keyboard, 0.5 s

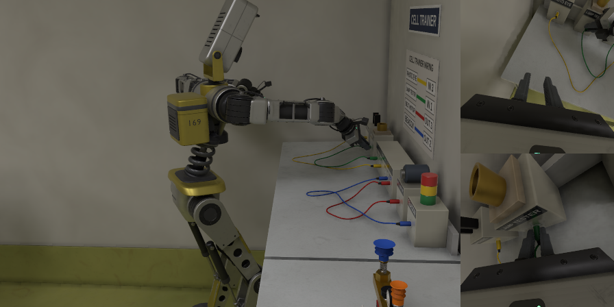R 546 546 1959, 67 68 29, -13 50 -86, 12. L 197 447 2167, 72 69 2, 2 0 -100, 28. Base. Camera 600, -1 27 96, 100 5 0

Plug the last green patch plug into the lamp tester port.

R> a8 x12
